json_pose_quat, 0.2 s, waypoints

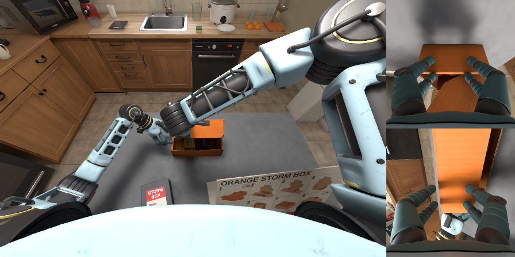R 417 40 224, 51 0 -86, -86 -1 -51, 52, tips 19 -34 131, 19 34 131, -19 34 131, -19 -34 131. L 440 127 90, 1 -52 -86, 100 1 0, 57, tips 19 37 131, 19 -37 131, -19 -37 131, -19 37 131. Base. Head 0 57. Camera 118 2 663, 54 0 -84, 0 -100 0
{"right": {"position": [0.417, 0.040, 0.224], "rotation": [0.189, -0.685, 0.678, -0.188], "gripper": 0.052, "thumb": [0.019, -0.034, 0.131], "index": [0.019, 0.034, 0.131], "middle": [-0.019, 0.034, 0.131], "ring": [-0.019, -0.034, 0.131]}, "left": {"position": [0.440, 0.127, 0.090], "rotation": [0.192, 0.678, 0.685, -0.187], "gripper": 0.057, "thumb": [0.019, 0.037, 0.131], "index": [0.019, -0.037, 0.131], "middle": [-0.019, -0.037, 0.131], "ring": [-0.019, 0.037, 0.131]}, "base": [0.000, 0.000, 0.000], "head": [-0.001, 1.000]}

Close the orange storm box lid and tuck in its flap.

{"right": {"position": [0.417, 0.040, 0.199], "rotation": [0.191, -0.685, 0.677, -0.191], "middle": [-0.019, 0.035, 0.132]}, "left": {"position": [0.439, 0.124, 0.077], "rotation": [0.182, 0.679, 0.688, -0.183], "middle": [-0.019, -0.037, 0.132], "ring": [-0.019, 0.038, 0.133]}}
